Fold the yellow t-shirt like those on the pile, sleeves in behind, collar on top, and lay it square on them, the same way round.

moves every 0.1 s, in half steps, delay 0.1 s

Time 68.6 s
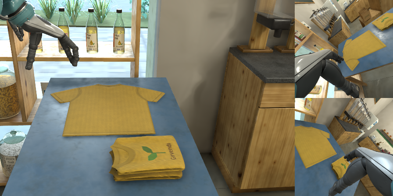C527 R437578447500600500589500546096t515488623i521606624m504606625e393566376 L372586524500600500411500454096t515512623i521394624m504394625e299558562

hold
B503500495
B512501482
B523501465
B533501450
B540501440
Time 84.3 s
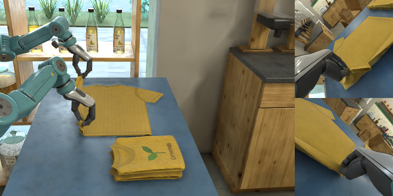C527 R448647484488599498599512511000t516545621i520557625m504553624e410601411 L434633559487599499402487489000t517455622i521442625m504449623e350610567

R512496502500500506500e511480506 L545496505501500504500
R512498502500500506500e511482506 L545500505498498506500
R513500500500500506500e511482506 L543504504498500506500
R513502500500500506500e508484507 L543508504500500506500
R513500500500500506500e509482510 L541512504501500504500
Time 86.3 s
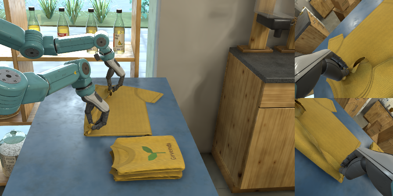C527 R456650485470595496595531511000t516545621i520557625m504553624e416587418 L466649562469595496405469489000t517455622i521442626m504448623e386599552

R502504501499500502500 L504512499
R500502500 L502504501
hold
hold
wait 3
R502500501499500496500t503522489i500479491m500492496 L502500501499500496500t502476488i498522490m500507497
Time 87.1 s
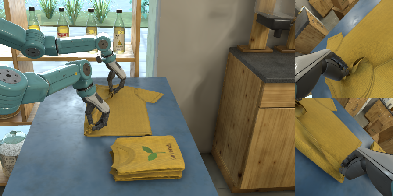C527 R456651485469595496594531511000t516545621i520557625m504553624e415587419 L467651562469595497406468489000t517455622i521442626m504448623e388598551

R504498501501500490500t501509497i500489496m500498499 L506498500499500491500t500490495i499513495m500501499
R504498501502500488500t500492502i502500499m500506501 L506498502500498489500t498507501i499500499m500493501
R504500499501500490500t500490503i503501500 L506498500502498488500t498509502i499500500m500494502
R506500500501500490500t499484502i502506500m500510501 L506500500502500488500t498516502i499493500m500488502
R506500500502500488500t499491502i501504501m500504501 L506500500501500490500t499509502i500496500m500495501
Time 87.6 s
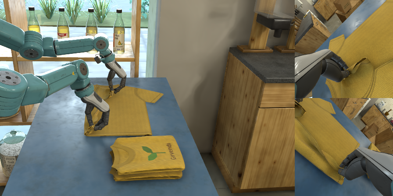C527 R458651485476597497596524511004t516539623i521558625m504558625e416587417 L468651562476597497404476488002t516460623i521443625m504443624e385601552

R506500500502500488500t500492500i500507500m500506500 L508498501500500487500t500509501i500493500m500493500
R504500499501500490500t500499500i500502500m500502500 L508498501500500487500t500502500i500498500m500498500
R506498502501500490500t500496500i500505500m500506500 L508498503502500488500t500505500i500494500m500494500
R506498502502500488500t500499500i500502500m500502500 L506500502501500490500t500501500i500498500m500498500
R506500500500500487500t500495500i500506500m500505500 L506500500501500490500t500506500i500494500m500494500
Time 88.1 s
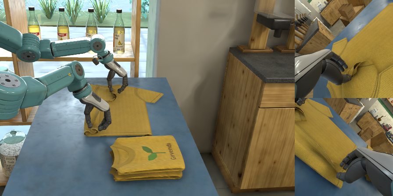C527 R459651486486599499598514511023t515528625i521565625m504566625e416588415 L471651563486599498402486488022t515472624i521435625m504435625e382604553

R504500499500500489500i500504500m500504500 L506500500501500490500t500504500
Rt500496500 L504500501500500494500
R502500501501500498500
R500500500
hold
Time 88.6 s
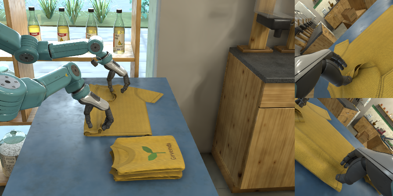C527 R461651486493600499599507511033t515523625i521571626m504571625e416589414 L472651563493600499401493488033t515477625i521429625m504429625e380605553

R500500500t500499500i500501500m500501500 Lt500501500i500499500m500499500
R506500502 L506500500501500498500
R510500501501500498500t500498500i500502500m500502500 L513500500t500502500i500498500m500499500
R515500501m500501500 L516502501i500499500
R517498500t500498500i500502500m500502500 L518500502501500498500t500503500i500498500m500498500
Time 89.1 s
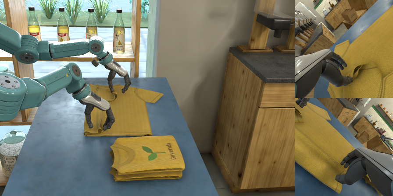C527 R462651486493600499599507511035t515522624i521572626m504572625e416589415 L473651563494600499401493488035t515478624i521428625m504428625e381605553

R521498501501500498500 L523500502i500499500
R522498499 L525500500501500498500
R522496499501500496500 L525500500501500496500
R522494499499498496500 L525498500501500496500
R523494495 L527494497501500496500
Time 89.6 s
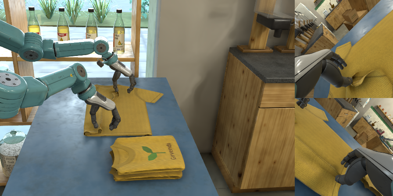C527 R467650486495600500599505511039t515520624i521574626m504574625e416588416 L479651563495600499401495488039t515480624i521426625m504426625e386601550

R522492493501500496500 L525492494501500496500
R520490490 L522490491
R519488488501500496500e508488490 L519488488499500496500
R516486484 L517486487
R513484481499500496500 L514484484501500496500
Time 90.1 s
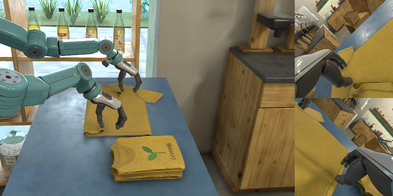C527 R473648484498600500599502512039t515520624i521574626m504574625e417586416 L486649561498600500401498488039t515480624i521426625m504426625e392597547

R511484481 L513482481
R509482480501500498500 L509482480501500498500
R507482479501500498500 L507480479499500497500
R505484480 L503482478
R502486482 L502484482501500498500
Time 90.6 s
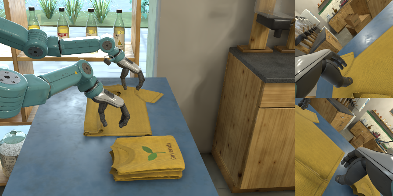C527 R476643479501600500599499512039t515520624i521574626m504574625e419584410 L489644557501600500401501488039t515480624i521426625m504426625e393596545

R501490485501500498500 L503486486
R501494492
hold
L500500500
hold
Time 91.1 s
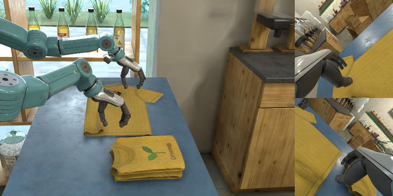C527 R476641476502600501599498512039t515520624i521574626m504574625e420584406 L489641554502600500401502488039t515480624i521426625m504426625e393597545

B501500500
B508503500
B522508500
B537513499
B547516499
B549516499
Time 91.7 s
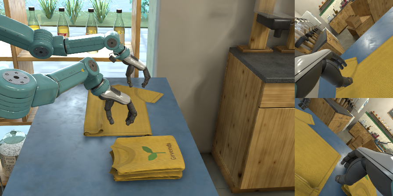C527 R484641479502600501599497512039t515520624i521574626m504574625e428584410 L497641557502600500401502488039t515480624i521426625m504426625e401597549

B544514500
B533511500
B518507500
hold
hold
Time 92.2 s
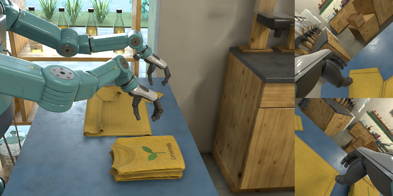C527 R505642489502600500599498511039t515520624i521574626m504574625e448584419 L518642567501600500401501488039t515480624i521426625m504426625e421597558

R499498497500500500500
R502502501
L502502501
hold
hold
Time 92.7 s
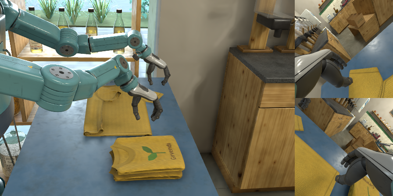C527 R504641489502600500599498511039t515520624i521574626m504574625e447584419 L517641566502600500401502488039t515480624i521426625m504426625e420597558

hold
hold
R500506500 L500506500
R500514500 L499514502
R500524500 L499524502
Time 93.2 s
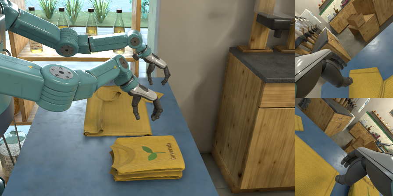C527 R504641489502600500599498511039t515520624i521574626m504574625e447584419 L517641566502600500401502488039t515480624i521426625m504426625e421597558

R497528501 L499528502
R497528501 L500530500
R498528499 L499528502
R499524502 L499524502
R500518500 L499518502
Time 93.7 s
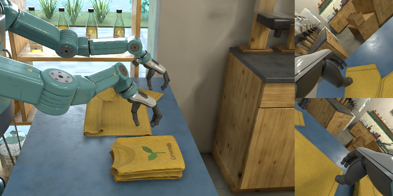C527 R503648489502600500599498511039t515520624i521574626m504574625e446587420 L517648567502600500401502488039t515480624i521426625m504426625e421598556

R500510500 L500510500
hold
hold
hold
R498502499 L500502500
R496504501 L500504500
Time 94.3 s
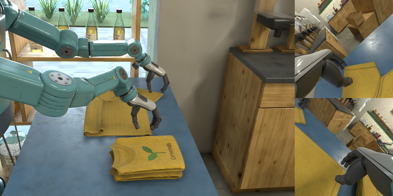C527 R503651489502600500599498511039t515520624i521574626m504574625e445588421 L517651567502600500401502488039t515480624i521426625m504426625e421598556

R496506501 L500506500
R498506499 L500506500
R500506500 L500506500
R500506500 L500506500
R500506500 L500506500
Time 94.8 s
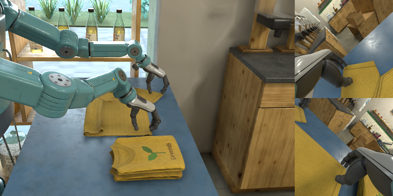C527 R503653489502600500599498511039t515520624i521574626m504574625e445589421 L517653567502600500401502488039t515480624i521426625m504426625e421598555

R500506500 L500506500
R500506500 L500506500
R500508500 L500506500
R500508500 L500508500
R500508500 L500508500
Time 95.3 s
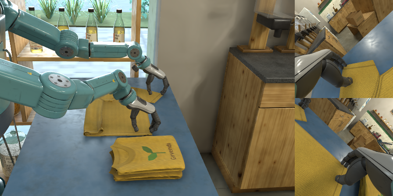C527 R503654489502600500599498511039t515520624i521574626m504574625e444590422 L517654567502600500401502488039t515480624i521426625m504426625e421598555

R498508499t501504500i500497500m500499500 L498510499t501495500i500502500m500501500
Rt501511498i499493499m500496499 Lt501486498i500508499m500504499
R496508499t502522495i499486497m500493498 L496510501t503475494i499515497m501508498
R496508499t503532489i499480494m501489497 L496510501t504466487i499522493m501513496
R496504499t503528489i500481494m501489497 L494508500t503472489i499519494m500512497
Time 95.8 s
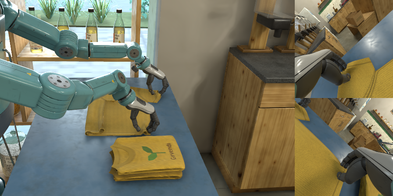C527 R502655489502600500599498511016t516535621i521563624m504569624e444590422 L517654567502600500401502488013t516463621i521438623m504432624e421599555

R496502499t502516493i500488496m500491498 L494504500t501488495i500510497
R496504499t502513495 L494506500t501489496m500504500
R496506501t501510497i499489497m500496500 L494508500t501492498i500509498
R494506500t501511496i499488496m500495499 L494508500
Rt501509497i499489497m500495499 L492510499t500495499i499508498m500502501
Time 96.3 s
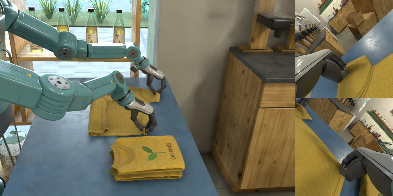C527 R501655488502600501599498511001t517544620i521560624m504561623e444591421 L516654567503600500401503488000t517455620i521440623m504441622e419600556

R494508498t501512496i499486496m500494499 L491512501t500493497i499510497m500503500
R494508498t501511496i500487496 L491512501t500494498
R494508498t502520491i500481493m501491497 L491512501t501485493i500516494m500506498
R494510500 L491512501t502481491i500518493m500507498
R491510501t502523489i498479491m500490496 L491512501t502479489i499520492m500507497
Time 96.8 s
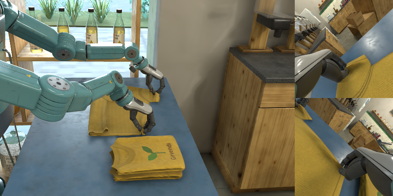C527 R500654488503600501599497511000t518544621i522559625m504560624e444591420 L514654567503600500401503488000t517455620i521441624m504444623e418602556

R491508501t502524487i497479490m500489495 L492512499t502478488i498521491m501506497
Rt502524487i498478490 Lt502477488i499522491m501506497
Ri500477490
Ri500477490 L495510502
Rt502525487m500489495 Li504522491m500507497
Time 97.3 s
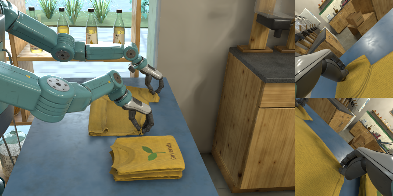C527 R499654488503600501599497511000t518544621i524559625m504559624e444591419 L514654566503600500401503489000t516455621i516441624m504446623e417603557

hold
R499508497 Lt503476487i503523490
Ri500476490
Ri501476489
Li499524490m501505498
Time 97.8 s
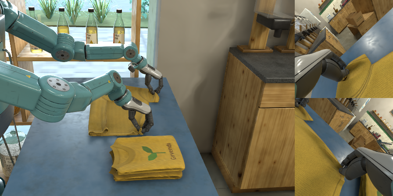C527 R499654488503600501599497511000t517544621i521559625m503558624e444591419 L513654567503600500401503488000t519455621i521441625m504448622e417603557

Rt503526486m501489495
Lt500475487
Rt504526486 Lt500474486m500505498
Ri501476489m502489495
Li496524489
Lt499473486
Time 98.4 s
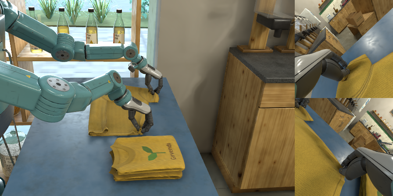C527 R499654488502600501599497511000t516544621i519559625m503558624e444591419 L513654567503600500401503488000t521455622i524442625m505451622e417603557

R500508500
hold
Lt501473485i499525488m500504498
Li499526488
R500506500 L495506502
R497504501498500499500 L493498502500500500500
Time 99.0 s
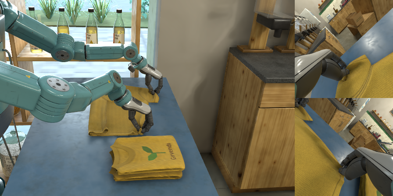C527 R499654488502600501599497511000t517544622i521559625m505558625e444591419 L513654566503600500401503489000t519455622i520441626m504451622e417603557

R497502501 L491490501
R497498501501498498500 L489482500501500498500
R496496499 L489476500m501504498
R496494499501500498500 L488476498501500498500
R496494501 L485476499
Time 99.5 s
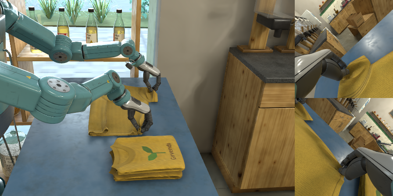C527 R498654488504600500599496512000t517544622i521559625m505558625e444592418 L511650566504600500401504489000t519455622i520441626m504451622e413605559

R497492501499500496500 L483474500501500498500
R496492499 L482474498499500496500
R494492498501500496500 L478474497
R494492500501500496500 L475474498501500498500
R494492500499500496500 L474472495501500496500
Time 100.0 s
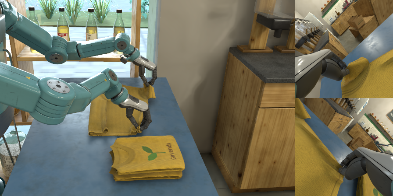C527 R497652488507600501599493512000t517544622i521559625m505558625e445591417 L506643566507600501401507489000t519455622i520441626m505451622e408608563

R494494498499500496500 L472476496499500496500
R494494500501500496500 L470476496499500496500
R492494499501500496500 L468478495501500496500
R492492499499500496500 L465480496501500496500
R492494499499500496500 L463482496499500496500
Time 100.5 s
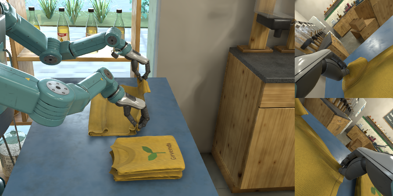C527 R496650488511599501599489512000t517544621i521559625m505558625e445592415 L498636565511599502401511489000t519455622i520441626m505451622e400611567

R492494499501500496500 L461484497499500496500
R492496499501500496500 L460488494499500496500
R490496499500500494500 L460492494501500496500
R490496499 L460496494501500496500
R490498499499500496500 L459498496499500496500
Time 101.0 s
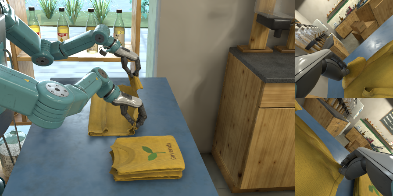C527 R494648488516599502598484512000t517544621i521559625m505558625e444592413 L488633563516599502402516488000t519455622i520441626m505451622e390614570

R492500499499500496500 L459502496499500496500
R492500499500500494500 L460506494499500496500
R492500499 L461510495501500496500
R490502499501500496500 L463514496501502496500
R492502499501500496500 L465516496499502496500
